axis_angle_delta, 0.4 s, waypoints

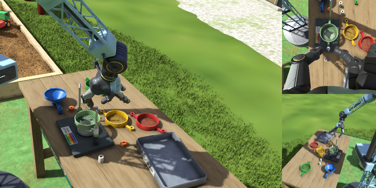R 489 361 1008, -39 19 -90, 44 90 0, 33, tips 0 -30 176, 30 125 157, 0 27 178, -30 121 161. Base. Camera 1096 -392 1652, -41 75 -52, 83 54 12

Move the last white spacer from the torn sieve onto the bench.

position: -0.1 0.0 -11.5; thumb: 0.0 0.1 0.0; index: 0.0 0.0 0.0; middle: 0.0 0.0 0.0; ring: 0.0 0.4 -0.3
